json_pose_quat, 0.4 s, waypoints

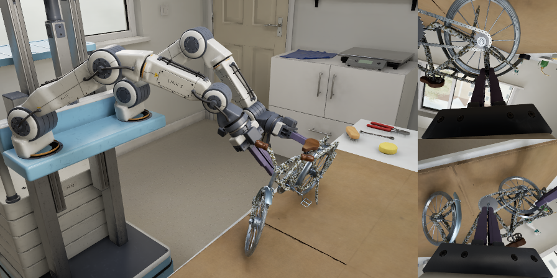R 914 139 155, 54 29 -79, 14 90 42, 2. L 961 318 163, 97 -5 -22, -3 93 -36, 8. Camera 1322 -588 623, -59 69 -42, 76 65 -2
{"right": {"position": [0.914, 0.139, 0.155], "rotation": [0.261, 0.129, 0.938, 0.189], "gripper": 0.002}, "left": {"position": [0.961, 0.318, 0.163], "rotation": [0.611, -0.125, 0.770, -0.135], "gripper": 0.008}}

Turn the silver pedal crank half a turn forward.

{"right": {"position": [0.909, 0.125, 0.135], "rotation": [0.261, 0.128, 0.938, 0.189], "gripper": 0.000}, "left": {"position": [0.961, 0.317, 0.164], "rotation": [0.612, -0.116, 0.771, -0.130], "gripper": 0.000}}
